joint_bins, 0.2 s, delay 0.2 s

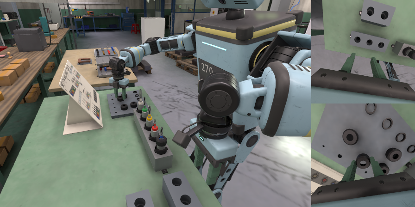R joints 79 58 -81 92 -102 80 -16, 473 -376 904, 0 0 -100, -76 64 0, 41. L joints 131 76 -119 116 -84 87 -142, 378 401 1058, 0 0 -100, -1 -100 0, 46. Torso joints 500. Base. Camera 592 655 1413, -28 -83 -48, -95 32 1

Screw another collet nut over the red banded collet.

138 120 130 143 134 142 88 72 128 128 128 128 128 128 128 107 128 128 128 128
